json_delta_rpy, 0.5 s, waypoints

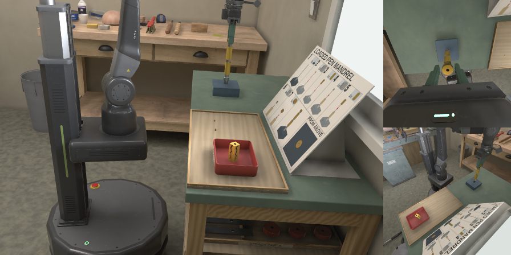R 506 25 1066, 0 0 -100, -18 -98 0, 37. Camera 109 -1314 1346, 17 88 -44, 98 -16 6

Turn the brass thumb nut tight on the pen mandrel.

{"arm": {"position": {"x": -0.1, "y": 0.0, "z": 0.6}, "rotation": {"roll": 0.1, "pitch": 0.1, "yaw": 64.1}}}
